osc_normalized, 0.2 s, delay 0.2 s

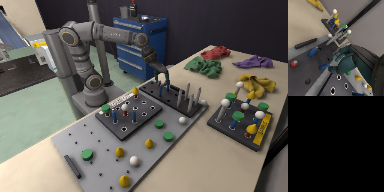R 409 200 116, 0 0 -100, 99 17 0, 27, tips 13 20 105, 20 59 106, 5 59 105. Base. Camera 799 -297 514, -57 55 -61, 70 71 -1

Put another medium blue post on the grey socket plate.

[0.000, -0.002, -0.028, 0.000, 0.000, 0.000, 0.33, 0.000, 0.000, 0.000, 0.000, 0.000, 0.000, 0.000, 0.000, 0.000, 0.000, 0.000, 0.000]
